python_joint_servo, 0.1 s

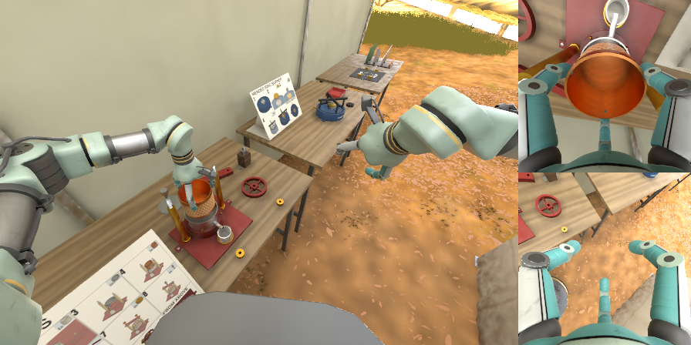R joints 98 50 -84 130 -153 106 -43, 530 -205 419, 67 2 -74, 0 -100 -2, 80, tips 0 -48 147, 41 24 147, -41 24 147. L joints 83 44 -94 89 -124 97 -150, 542 272 201, 0 0 -100, -97 -23 0, 106, tips 0 62 147, 52 -29 147, -53 -30 147. Torso joints 498. Base. Head 6 44. Camera 109 8 737, 71 7 -70, 10 -100 0
right.servo_j([1.709, 0.872, -1.459, 2.275, -2.676, 1.858, -0.758])
right.gripper.move(0.080)
right.move_thumb(0.000, -0.048, 0.147)
right.move_index(0.041, 0.024, 0.147)
right.move_middle(-0.041, 0.024, 0.147)
left.servo_j([1.450, 0.763, -1.643, 1.550, -2.171, 1.688, -2.622])
left.gripper.move(0.106)
left.move_thumb(0.000, 0.062, 0.147)
left.move_index(0.052, -0.029, 0.147)
left.move_middle(-0.053, -0.030, 0.147)
torso.move(0.498)
base.move(0.000, 0.000, 0.000)
head.move(0.099, 0.764)

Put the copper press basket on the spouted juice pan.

left.servo_j([1.445, 0.754, -1.648, 1.543, -2.178, 1.686, -2.618])
left.gripper.move(0.091)
left.move_thumb(0.000, 0.035, 0.146)
left.move_index(0.013, -0.008, 0.139)
left.move_middle(-0.014, -0.009, 0.140)
head.move(0.098, 0.764)
